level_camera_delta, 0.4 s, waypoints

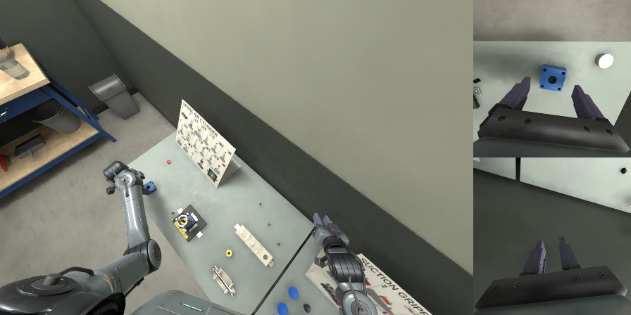R 342 684 57, 18 71 68, -97 0 26, 30. L -489 811 232, 0 100 0, -57 0 82, 82. Base. Head 15 64. Camera 886, 0 90 44, 100 0 0

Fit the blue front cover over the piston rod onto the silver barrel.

R500508500 L500509500 E500500
